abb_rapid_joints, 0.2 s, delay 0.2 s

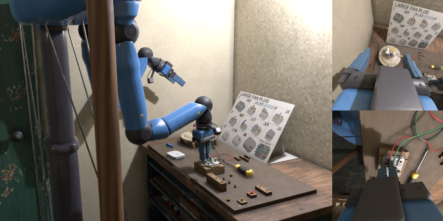R joints -12 2 104 0 -104 -97, 445 -138 86, 3 1 -100, 95 32 3, 11. L joints 7 2 142 6 -95 -5, 513 250 348, 77 0 -64, 0 -100 0, 94. Torso joints 832. Base. Camera -318 -1448 638, 40 89 -23, 91 -41 -2
T_ROB_R: MoveAbsJ [-11.9,2.1,104.2,0.1,-104.5,-96.7], vmax, fine, tool0;
T_ROB_R: g_MoveTo 10.6;
T_ROB_L: MoveAbsJ [7.4,2.0,142.4,5.7,-94.7,-4.6], vmax, fine, tool0;
T_ROB_L: g_MoveTo 94.0;
Set_torso [832.3];
Set_base [0.0,0.0,0.0];

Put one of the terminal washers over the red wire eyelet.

T_ROB_R: MoveAbsJ [-11.8,2.1,103.7,0.2,-103.9,-96.7], vmax, fine, tool0;
T_ROB_R: g_MoveTo 13.6;
Set_base [-0.1,0.1,0.0];
